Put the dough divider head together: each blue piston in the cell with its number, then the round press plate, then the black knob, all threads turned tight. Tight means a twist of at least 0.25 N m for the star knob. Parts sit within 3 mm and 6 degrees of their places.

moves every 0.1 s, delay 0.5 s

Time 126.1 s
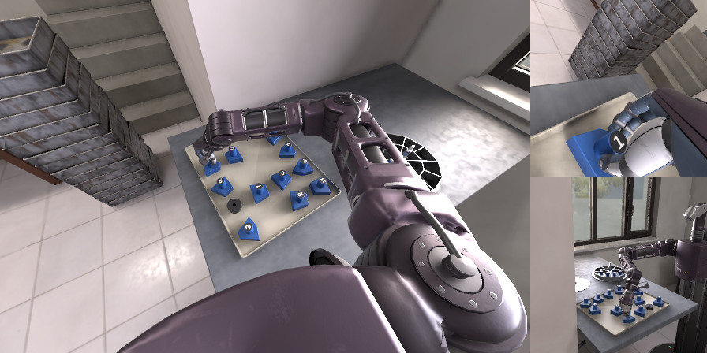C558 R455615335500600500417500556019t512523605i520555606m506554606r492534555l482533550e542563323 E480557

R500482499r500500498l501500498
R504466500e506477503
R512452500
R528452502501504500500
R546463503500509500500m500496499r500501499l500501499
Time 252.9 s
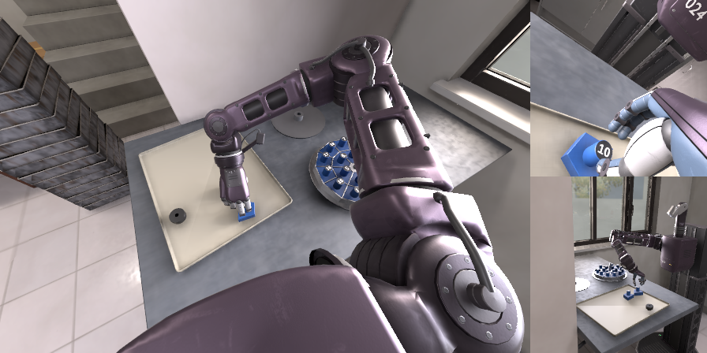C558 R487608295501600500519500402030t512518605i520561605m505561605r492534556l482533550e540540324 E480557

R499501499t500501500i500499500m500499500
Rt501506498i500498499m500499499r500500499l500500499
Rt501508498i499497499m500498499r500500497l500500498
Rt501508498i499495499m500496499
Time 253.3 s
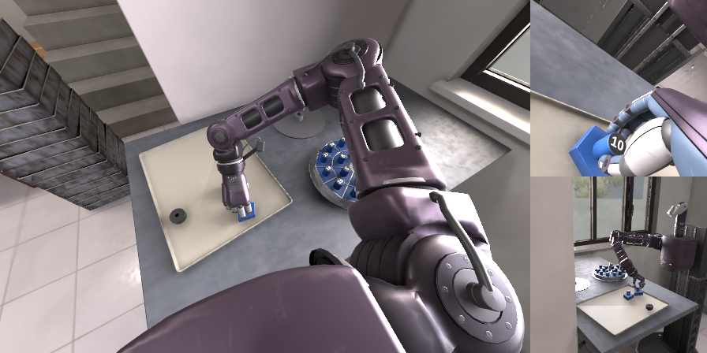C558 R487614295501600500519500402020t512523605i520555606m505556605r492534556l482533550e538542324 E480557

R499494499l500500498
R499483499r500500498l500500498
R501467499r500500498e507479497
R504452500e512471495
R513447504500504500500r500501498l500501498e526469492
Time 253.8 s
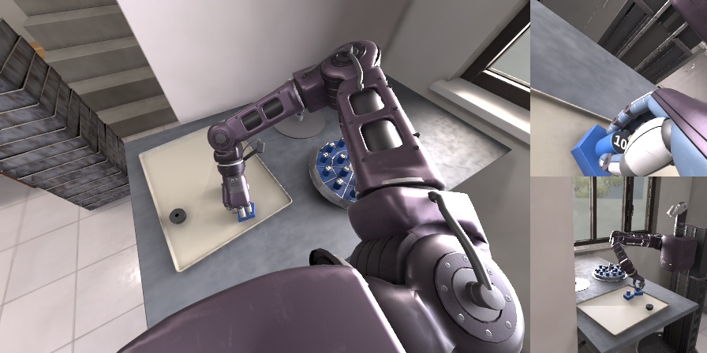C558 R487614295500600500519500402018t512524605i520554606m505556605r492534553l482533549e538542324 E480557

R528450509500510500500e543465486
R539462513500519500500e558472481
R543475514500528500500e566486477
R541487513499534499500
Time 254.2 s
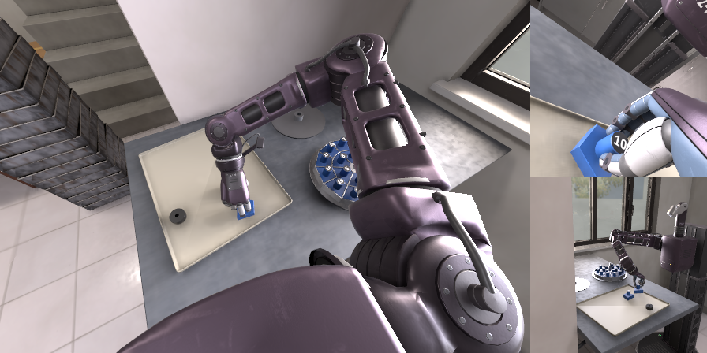C558 R488603295500600500519500402018t513524605i520554606m505555605r492534551l482533547e541535323 E480557

R540493514500535499500
R539496514500535499500
R540498514500535499500
R540499513500535500500
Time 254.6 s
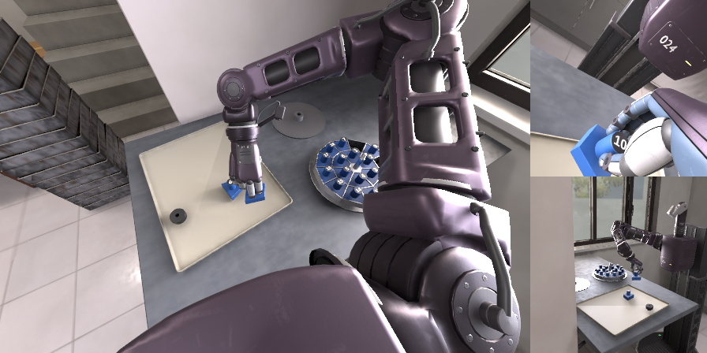C558 R499588299499600500500500400018t513524605i520554606m505555605r492535550l482534545e562524316 E480557

R540499513500535500500
R540500514500535499500
R540500514500535499500
R539500514500535499500
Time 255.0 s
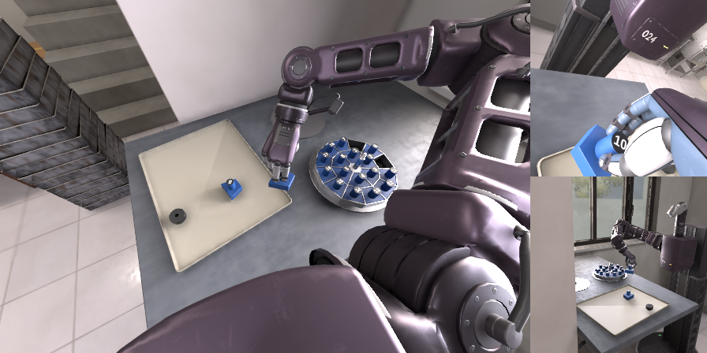C558 R516585305500600500453500412018t513524605i520554606m505555605r492535550l482534545e587530302 E480557

R540499514500535499500
R540499515500535499500e516525461
R540499515501536499500e513516460
R541499515501536499500e510506463
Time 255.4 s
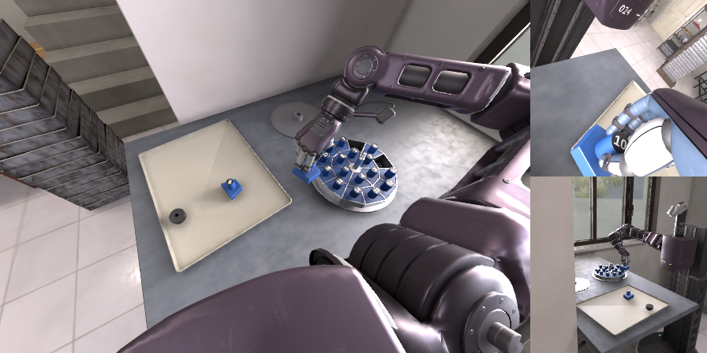C558 R532585311500600500417499445018t513524605i520554606m505555605r492535550l482534545e604544285 E480557

R541499515500535499500e508501466
R540499515500535499500e506494470
R540499515501535499500e504493473
R540499515501535499500
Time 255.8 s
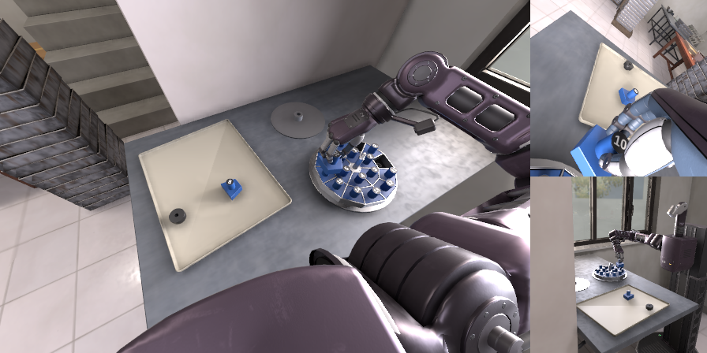C558 R549585317499600499400499491018t513524605i520554606m505555605r492535550l482534545e611555268 E480557

R540499515500535499500
R539500515500535499500t499507499
R539501516501535499500
R541509516501532499500e500501491
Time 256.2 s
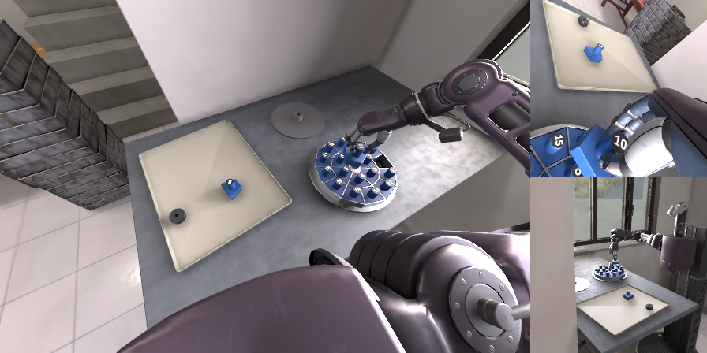C558 R565585323499600500408500540018t513524605i520554606m505555605r492535550l482534545e613554255 E480557

R543521517500527500500e500503495
R536532514500518500500t501508498i500497499e500502498
R521539509500509499500e500502499
R507534504e500502500
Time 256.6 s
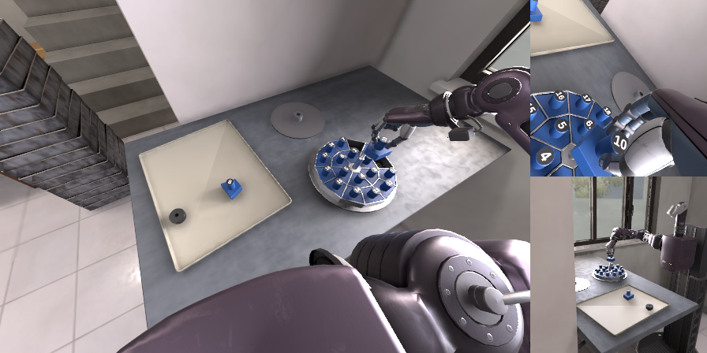C558 R582585328500600499438500579018t512523605i520554606m505555605r492535550l482534545e614553248 E480557

R499523501e500502500
R498512500e500501500
R498505500e500501500
hold
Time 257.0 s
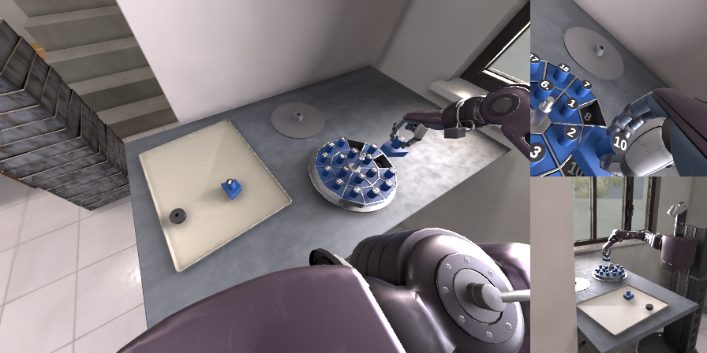C558 R599597334499600500468500595018t511524605i520554606m505555605r492535550l482534545e614554247 E480557

hold
Rt502507498i499496499
hold
hold
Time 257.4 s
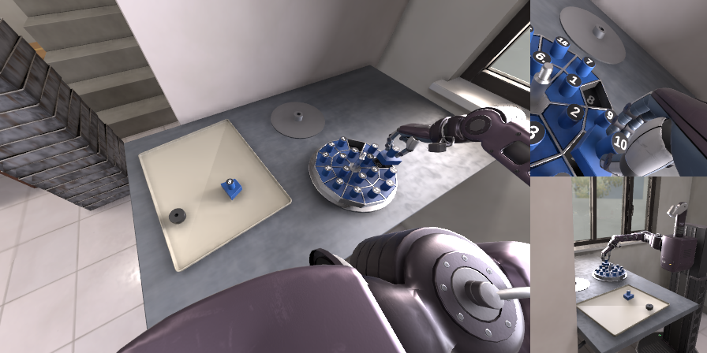C558 R599603334500600500468500595018t512524605i521554606m505555605r492535550l482534545e614554247 E480557

R498499501
R498499502
hold
hold
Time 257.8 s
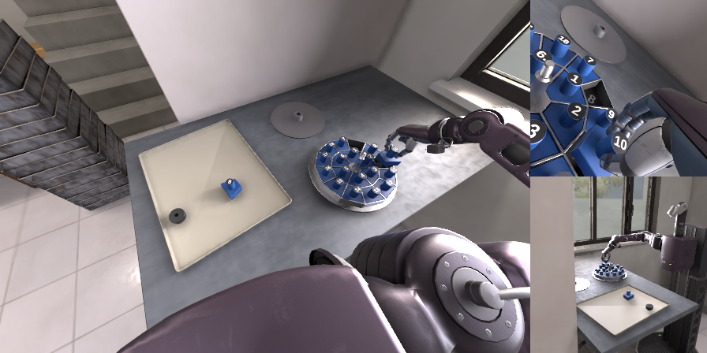C558 R599603335500600500468500595018t512524605i520554606m505555605r492535550l482534545e614554247 E480557

hold
R499502499501500499500
R498505499502499499500
R498507499
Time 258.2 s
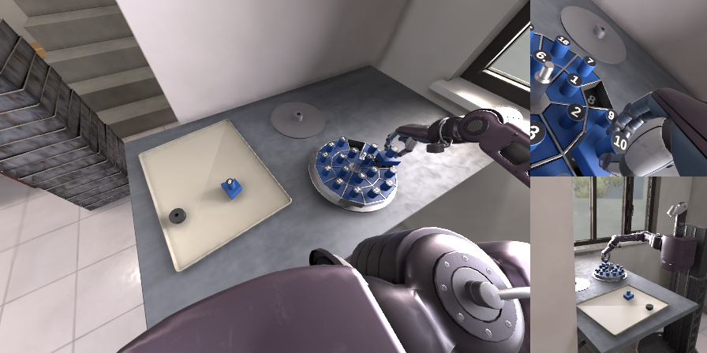C558 R599603335500600500468500595018t513524605i520554606m505555605r492535550l482534545e614554248 E480557

R499508500
R500511500
R499513500
R499513499
R499511500
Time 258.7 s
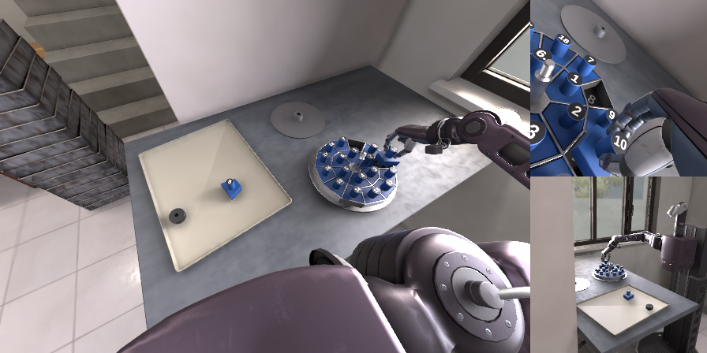C558 R599604335501600501467499594018t513524605i520554606m505555605r492535550l482534545e614555247 E480557

R499508500
R498505500
hold
hold
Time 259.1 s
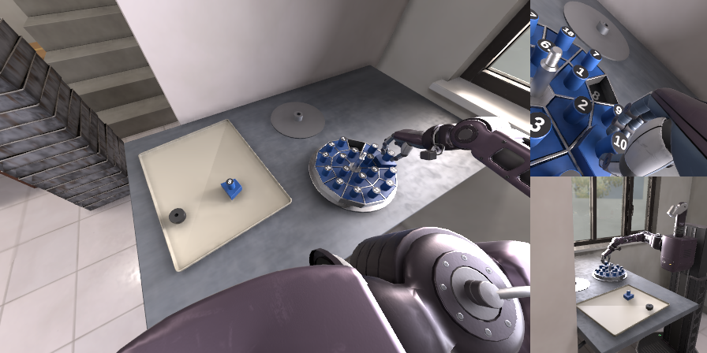C558 R599610335501600502467499594018t513524605i520554606m505555605r492535550l482534545e614555248 E480557

R499500500
hold
hold
Rt500504499i500498499m500498499
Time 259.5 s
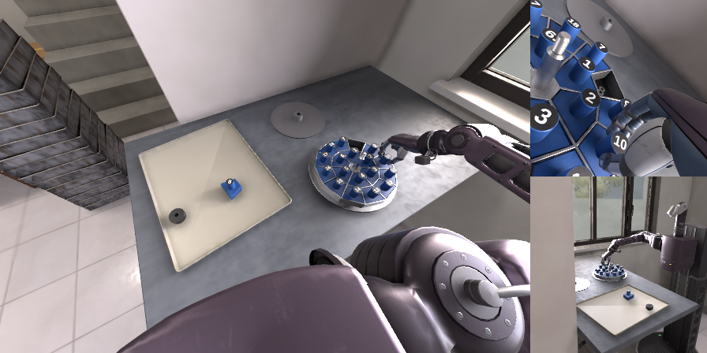C558 R599612335501600502467499594018t513524605i520554606m505555605r492535550l482534545e614555248 E480557

Rt500499500i500499500m500499500
Rt500498500i500502500m500502500
Rt500496500i500504500m500505500
Rt500495500i500508500m500507500r500500501l500500501
Ri500506500m500504500r500499502
Rt500498500i499503500m500501500r500498503l500500501
Ri499500500l500500501
Rr500500502l500500501
Rr500500502l500500501
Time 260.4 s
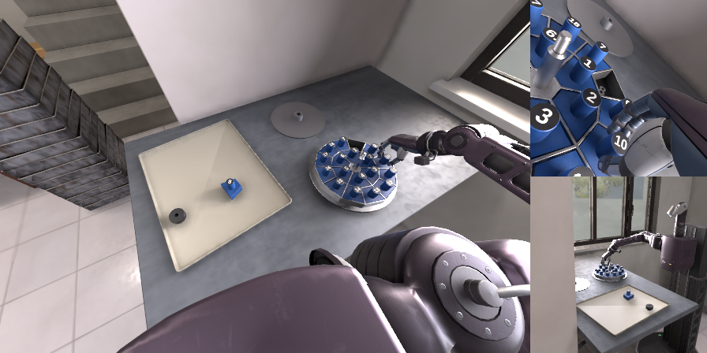C558 R599612335501600502467499594029t512519605i521560606m505561605r492535550l482534545e614555248 E480557

R499493500t500501500r500501503l500499503
R499483500
R494470499e500500496
R484458498500499500500e500499496
R469459495500494499500e500498500
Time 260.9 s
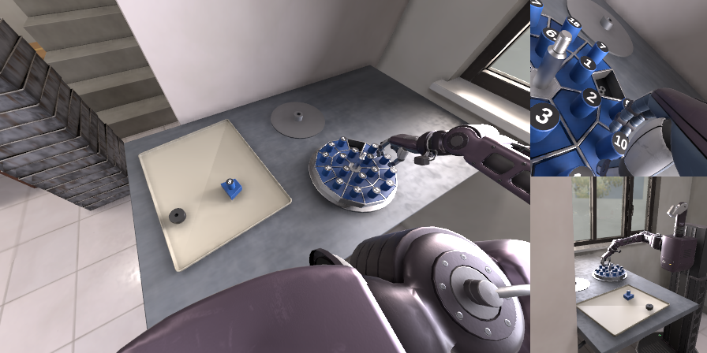C558 R599612335501600502467499594031t512517605i520561606m505561605r492533554l482534547e614555248 E480557

R452471492500487499500e500496506
R441485490499480500500e500499511
R437494489499475500500
R435498489499472500500
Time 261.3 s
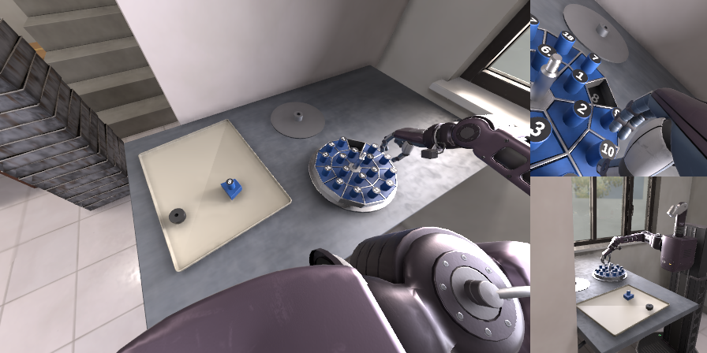C558 R596602334501600502466499594030t512518605i520561606m505561605r492534556l482533549e614555247 E480557

R434501489499471500500
R434501489499472501500
R434501489499471501500
R435500489499472501500
